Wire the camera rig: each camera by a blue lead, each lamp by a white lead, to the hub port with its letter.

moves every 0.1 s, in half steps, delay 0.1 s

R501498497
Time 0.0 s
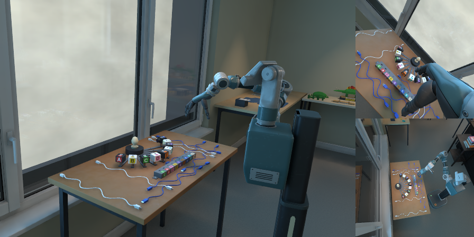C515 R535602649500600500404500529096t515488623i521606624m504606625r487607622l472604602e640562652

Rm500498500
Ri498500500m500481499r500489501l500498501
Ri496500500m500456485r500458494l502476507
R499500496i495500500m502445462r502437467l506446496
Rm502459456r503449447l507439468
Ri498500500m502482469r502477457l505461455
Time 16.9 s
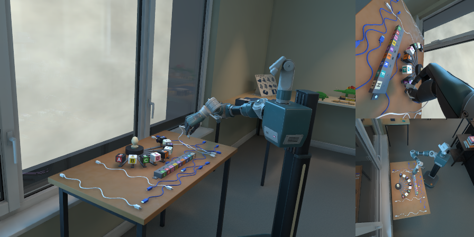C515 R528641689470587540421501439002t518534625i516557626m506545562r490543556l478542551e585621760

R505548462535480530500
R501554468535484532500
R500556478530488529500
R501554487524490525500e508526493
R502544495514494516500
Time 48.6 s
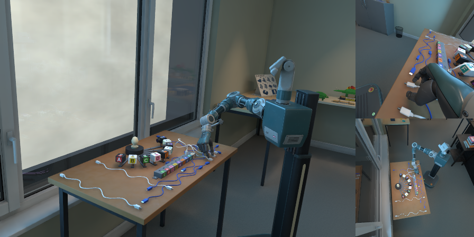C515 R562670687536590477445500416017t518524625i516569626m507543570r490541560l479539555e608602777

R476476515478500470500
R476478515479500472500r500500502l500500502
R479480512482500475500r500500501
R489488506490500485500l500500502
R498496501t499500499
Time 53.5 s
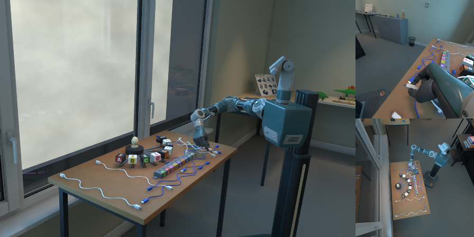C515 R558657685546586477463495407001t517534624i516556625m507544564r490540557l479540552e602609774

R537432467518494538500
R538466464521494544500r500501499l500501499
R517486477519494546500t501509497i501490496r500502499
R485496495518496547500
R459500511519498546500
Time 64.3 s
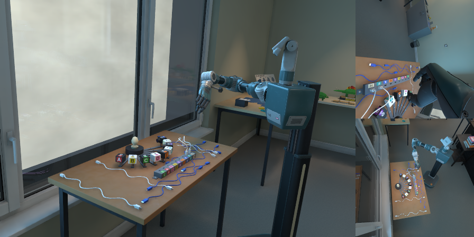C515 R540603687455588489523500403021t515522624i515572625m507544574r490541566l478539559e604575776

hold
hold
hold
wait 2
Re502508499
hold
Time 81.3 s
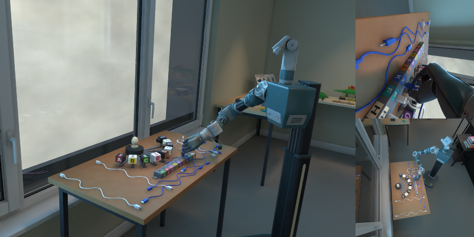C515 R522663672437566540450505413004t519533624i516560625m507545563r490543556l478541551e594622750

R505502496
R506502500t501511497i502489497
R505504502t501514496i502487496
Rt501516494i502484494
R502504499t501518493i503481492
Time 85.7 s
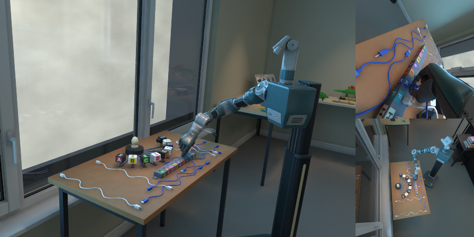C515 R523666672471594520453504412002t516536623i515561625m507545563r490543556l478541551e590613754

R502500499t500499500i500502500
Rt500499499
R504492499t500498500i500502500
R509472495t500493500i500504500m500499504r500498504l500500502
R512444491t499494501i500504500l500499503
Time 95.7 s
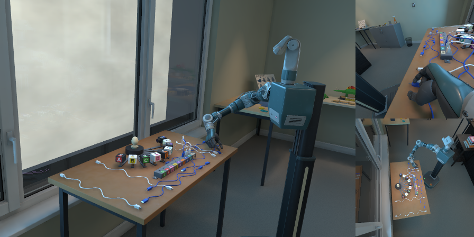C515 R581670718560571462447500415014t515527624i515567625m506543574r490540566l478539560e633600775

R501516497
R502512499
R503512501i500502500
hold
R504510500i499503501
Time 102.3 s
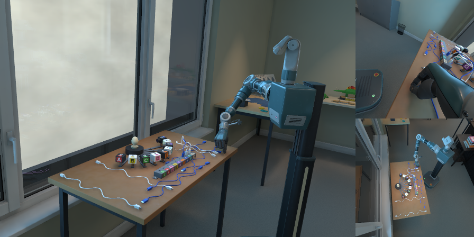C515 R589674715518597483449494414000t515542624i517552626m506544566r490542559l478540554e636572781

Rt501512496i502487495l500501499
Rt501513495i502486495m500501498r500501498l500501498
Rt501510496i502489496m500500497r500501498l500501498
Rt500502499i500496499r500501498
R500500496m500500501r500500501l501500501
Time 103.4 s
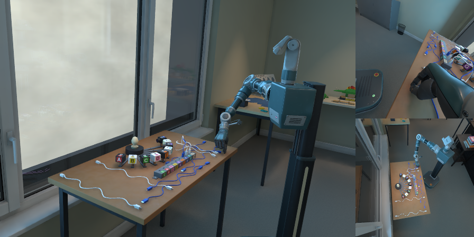C515 R589674715518597483449494414000t515541624i517553626m506544567r490542560l479540554e636572781

R499492498t500491500i499509500m500500505r500500503l500500503
R500488496t500486500i498514500m500500506r500501503l500500503
R500486496499498498500r500500502
R490484502496496489500r500500502l500500502
R479484506492494479500
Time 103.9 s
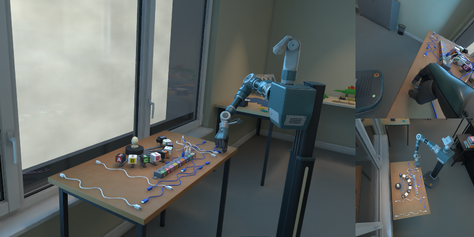C515 R589672715518597483449494414010t515529624i516565626m506544574r490542563l478540558e635570781

R475486507490492474500r500499501l500499501
R477486507489490472500r500499501
R478484508491490469500
R477484507491490471500r500499501l501500501
R477486507489492472500e473568480
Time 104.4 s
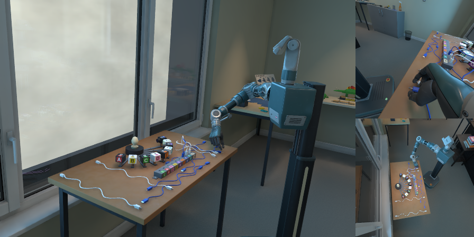C515 R584668717541588477455498411014t515527624i515567626m506544574r490541565l478539559e636587779

R479486506489492472500
R479486506489490472500
R481486505490490474500
R488490502494494483500
hold
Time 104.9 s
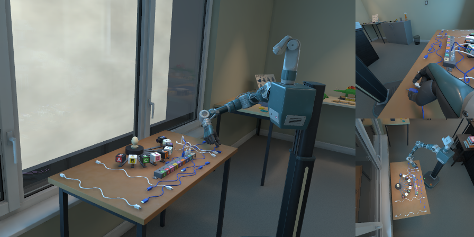C515 R578663719563573474462500407014t515527624i515567626m506544574r490540566l479539560e628603773

hold
hold
hold
hold
R506512498500498506500
R511524496500498513500
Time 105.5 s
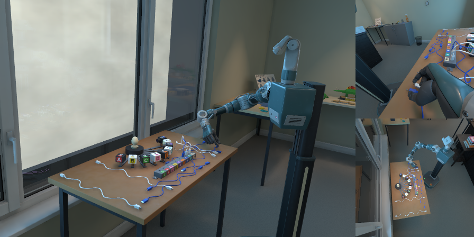C515 R577663719566571474463500407014t515527624i515567626m506544574r490540566l479539560e627604772

R515532494503498518500
R513532495501498521500
R510526498502500516500
R507520497500500511500
R504516499
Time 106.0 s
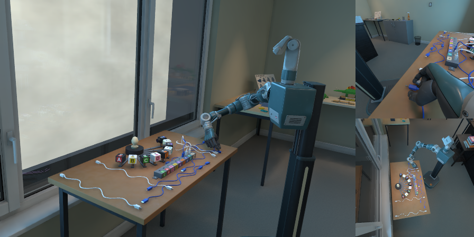C515 R579671719555579475465496407014t515527624i515567626m506544574r490540566l479539560e631604773

R503516497
R499512496
R495506493499500496500
R495502491496500491500t500501501
R493504488494498485500t499501501
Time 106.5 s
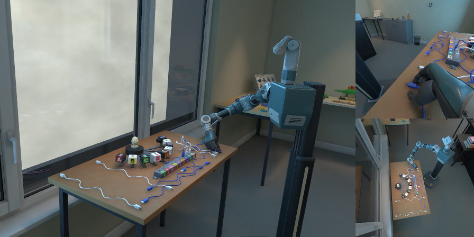C515 R579674718555580475465494407014t516527624i515567626m506544574r490540566l479539560e630606772

R493504488494498483500
R495504491494500483500
R498504501496500489500t497502499
R500504506t496502499
R502504506
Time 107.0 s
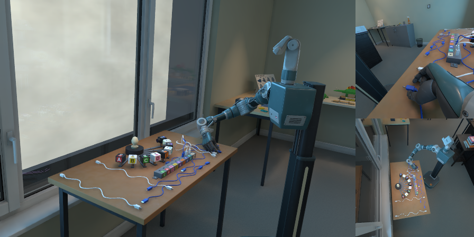C515 R578674717565571472465495407013t517527625i515567626m506544574r490540566l479539560e625612768

R501506504
Rt495499500i500499500
Rt494498500l500499499
Rt493498500
Rt492497500i499499499
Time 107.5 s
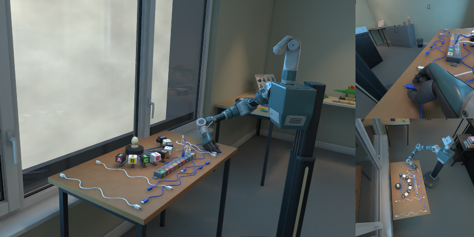C515 R577675717565571471465494406011t518530624i515567626m506544574r490540566l479539560e625613768

hold
Rt491497500
Rt491496500
Rt490496500l500500501
Rt494502500i500497500
Rt496503500
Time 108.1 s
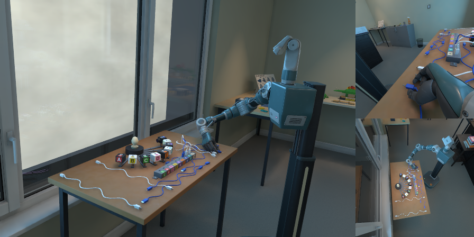C515 R577675718565570471465494406010t518529624i515565625m506544574r490540566l479538559e625613768

Rt497503500i500496500
Rt497503500i500496500
R504504499t497504500
Rt497504500i501495500
Rt497504500i501495500
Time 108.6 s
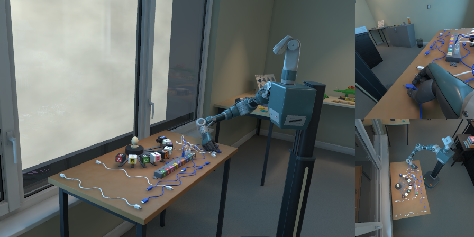C515 R577675718565571471465494406005t518532624i515562625m506544574r490540566l479539560e625612768

Rt497505500i501495500
Rt497503499i500497499
Rt498513496i502487496m500500498r500500498l500501498
Rt499522491i504478491m500500497r500500497l501500497
Rt499526490i504475489m500500497l501500497
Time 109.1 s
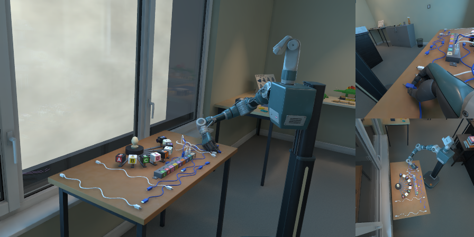C515 R577675718565571472465494406001t519535625i516558626m506544574r490540566l479539559e625612768

Rm500500497r500500497l501500497
R504506499t500525490m500500497r500500497
R504506499m500500497r500500497l500500498
Rm500500497r500500497l500500498
hold
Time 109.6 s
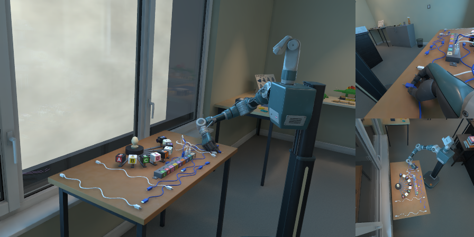C515 R577675718565571472465494406000t519536625i517557626m507544569r490540561l479539555e625613768

R506506498m500500497r500501497l500501498
hold
Rm500500497l500501498
hold
Rm500501498r499501499l500501499
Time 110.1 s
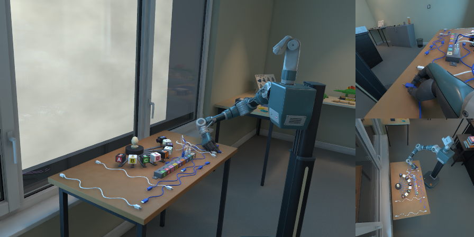C515 R577675718565571472465494406000t520536624i518557626m507544565r490541557l479540552e625613768

hold
hold
Rr500502499l500501499
hold
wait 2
R506484498
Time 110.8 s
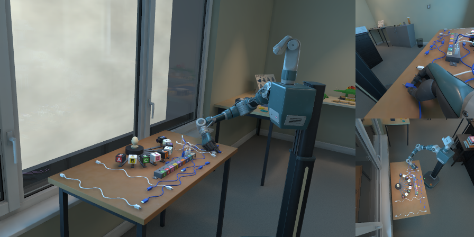C515 R577675718565571471465494406000t520536624i518557626m507545563r490543556l478542551e625613768

R504458499503500501500
R495426504504500511500t499521492i502478491
R486406509508500522500t499514495i501485494
R467398521515500535500t499511496i499488495
R449400530517502541500
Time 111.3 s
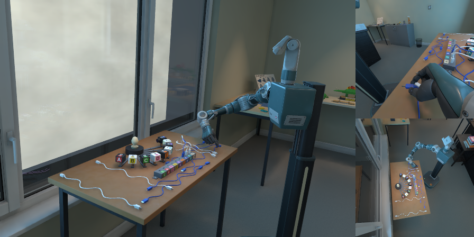C515 R576662719559576474466495406000t516537624i519558626m507545563r490543556l478542551e628604773

R435410537517502545500t501512496
R426424541517502545500
R420440543519502546500
R414452543521502545500e487486500
R410464540521502545500
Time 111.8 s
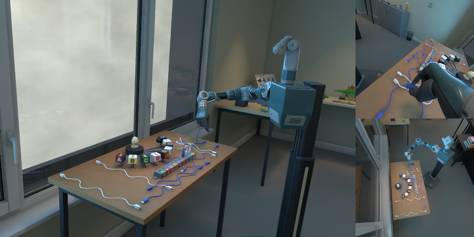C515 R557641729524596488466496406001t515536624i516558625m507545563r490543556l478542551e629590778

R407476537519502544500t500514496i503486496
R405488531519502546500t500516494i503484494
R403496526521504545500t500518494i503481493
R401500516523504545500t501520492i503479491
R398502508523506545500t502522491i504477490
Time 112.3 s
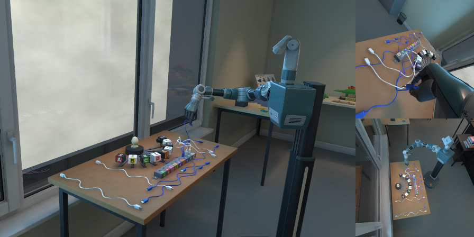C515 R530636740483598505465499406000t514536624i516558626m507545563r490543556l478542551e623594775

R397506494521506545500t503525490i504475488
R398510478521508545500t504524490
R401522458522510543500t506524490
R409534440523512538500
R432544433518512532500
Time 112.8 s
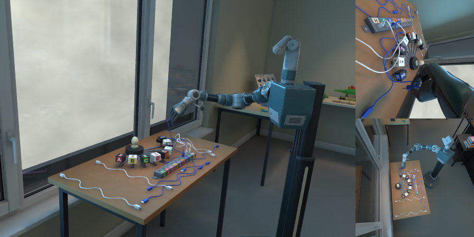C515 R501638738448582526458502409000t511537624i517557626m507545563r490543556l478542551e612605767

R456548440513510523500
R482544462507506512500
R496536482502504506500
R502520495501502504500t507521492i503479491
Rt506514496i501486495
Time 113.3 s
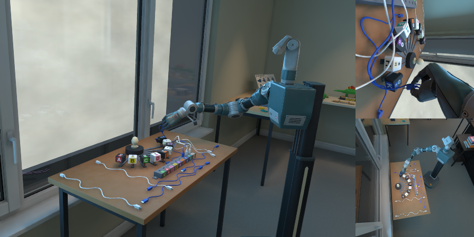C515 R489648727438569537451503413000t511537624i517557626m507545563r490543556l478542551e607616757

Rt506511497i502488496
Rt503512497
hold
Rt502513496
R504498499
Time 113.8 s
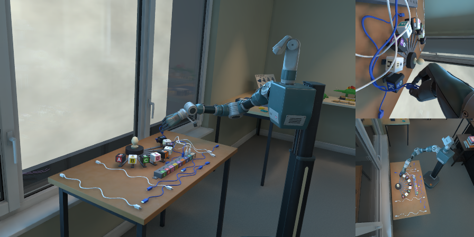C515 R489649727437568538451503413001t514535625i516558626m507545563r490543556l478542551e607616757

hold
hold
hold
R503500497493508503500
R504504494485516506500
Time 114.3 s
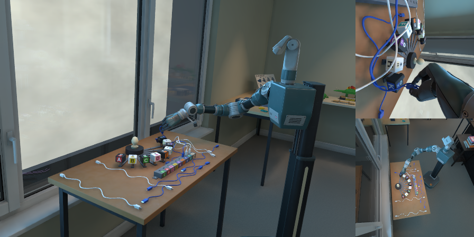C515 R489649727437568538450502413001t514536625i516558626m507545563r490543556l478542551e607616757

R505506492482520509500
R505506492482518509500
R504502494489512506500
R503500497496504501500
hold
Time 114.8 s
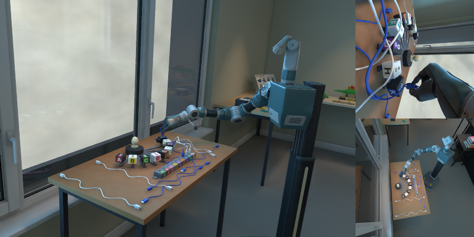C515 R490650726439570537439488422001t514536625i516558626m507545563r490543556l478542551e610623754

R502498499500500500500
R502498499
R502500499499496503500
R500500500499492503500
R498500501
